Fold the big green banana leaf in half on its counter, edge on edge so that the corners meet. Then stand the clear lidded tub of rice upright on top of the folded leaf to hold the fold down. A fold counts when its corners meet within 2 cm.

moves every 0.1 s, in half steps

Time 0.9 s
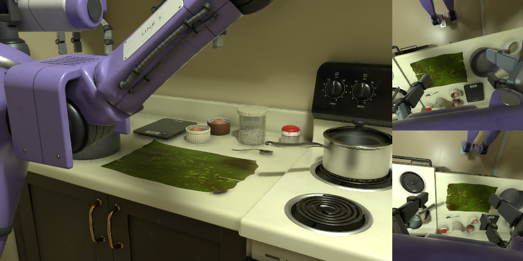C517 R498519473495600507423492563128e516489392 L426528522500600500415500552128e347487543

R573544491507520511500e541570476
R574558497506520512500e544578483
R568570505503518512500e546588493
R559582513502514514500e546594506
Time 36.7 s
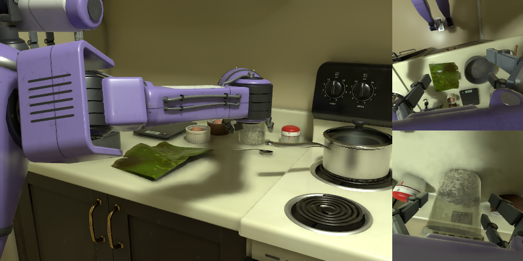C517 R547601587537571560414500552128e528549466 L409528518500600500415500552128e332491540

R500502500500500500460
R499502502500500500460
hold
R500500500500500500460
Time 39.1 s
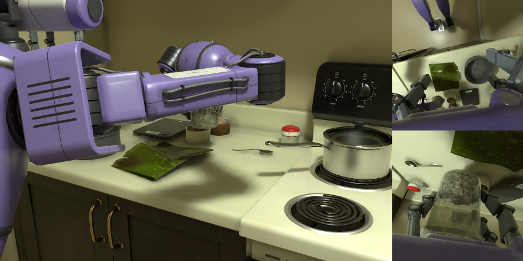C517 R503578561537571561414500552094e532535457 L409528518500600500415500552128e332490540

R407496453
R407496453
R407498453
R415506456
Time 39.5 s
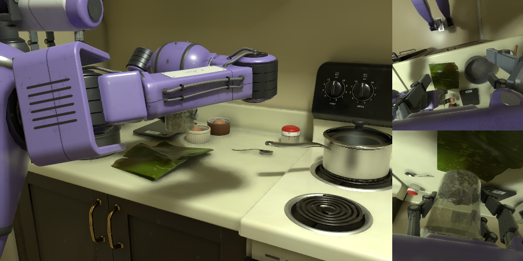C517 R483578551537571561414500552094e529535463 L409528518500600500415500552128e332490540

R426516462
R444532471
R460546479
R479558488
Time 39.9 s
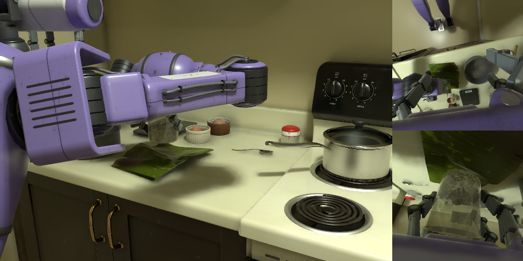C517 R472586545537571561414500552094e526540470 L409528518500600500415500552128e332490540

R492562497
R500554500
R498544499
R498536499
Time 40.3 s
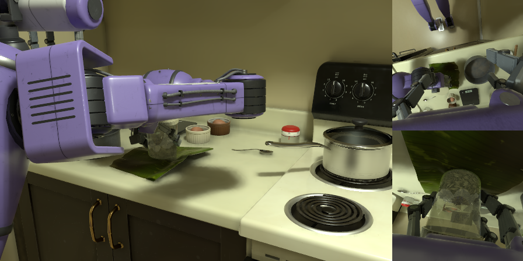C517 R472597545537571560415500552094e525547470 L409528518500600500415500552128e332490540

R500530500
R500516500
hold
hold
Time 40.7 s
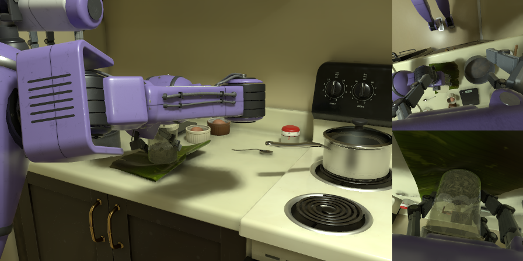C517 R472600545537571560415500552094e525550470 L409528518500600500415500552128e332490540

hold
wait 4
R500470500
R503442502
R515436517
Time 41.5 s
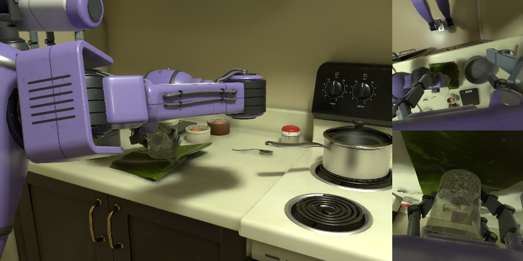C517 R472594545536571560414500552094e525546470 L409528518500600500415500552128e332490540

R528450532
R540472546
R545496550
R534520534
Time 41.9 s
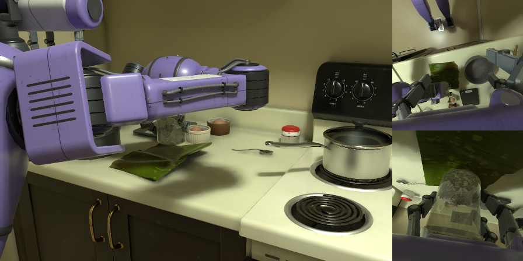C517 R480588554537571560415500552094e526542469 L409528518500600500415500552128e332490540

R519538518
R509542505
R504536498
R502530497
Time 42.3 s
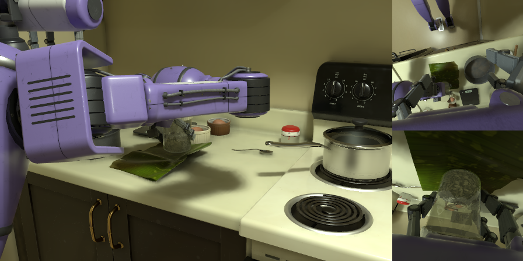C517 R483596557537571560415500552094e527546467 L409528518500600500415500552128e332490540

R502526497
R502514497
R500506497
hold
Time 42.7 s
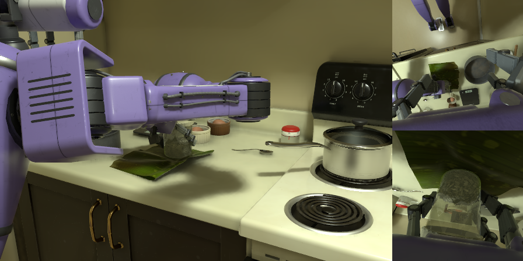C517 R483600556537571560415500552094e527548467 L409528518500600500415500552128e332490540

hold
hold
hold
R500500500500500500532
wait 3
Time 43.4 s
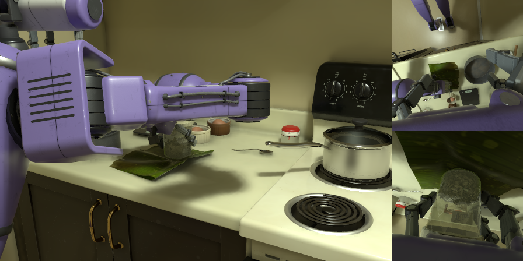C517 R483601556537571560414500552105e527548467 L409528518500600500415500552128e332490540

hold
hold
hold
hold
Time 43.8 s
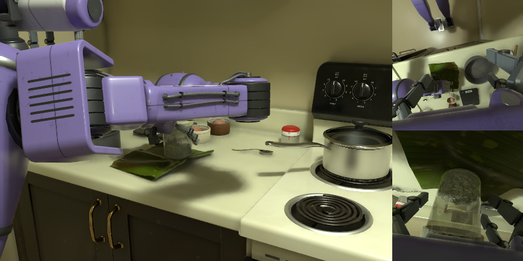C517 R483600556537571560414500552127e527548467 L409528518500600500415500552128e332490540

R496484492
R489456479e505468497
R480432467
R476422463497500500500
